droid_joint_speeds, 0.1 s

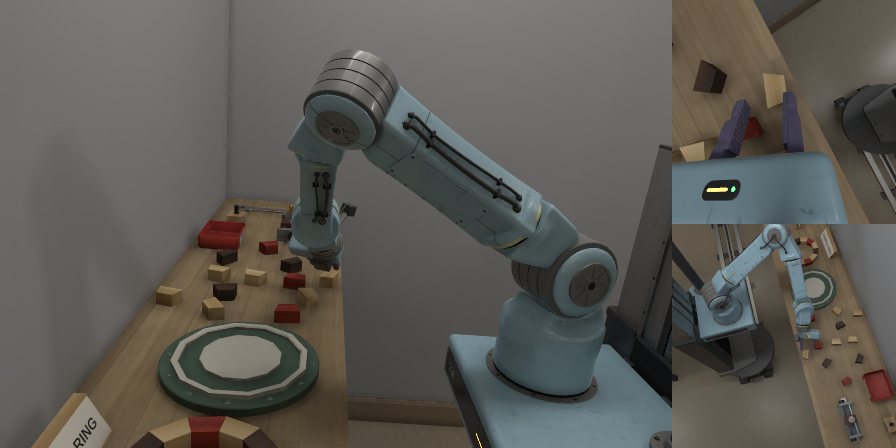R joints -14 54 -54 125 160 -15 113, 389 -309 910, -23 -68 -69, -95 33 -1, 40. Torso joints 537. Camera 426 729 1315, -3 -96 -29, -100 1 8

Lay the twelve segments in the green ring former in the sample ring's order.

[0.16, 0.06, 0.12, -0.05, -0.24, 0.01, 0.30, 0.44, 0.000]
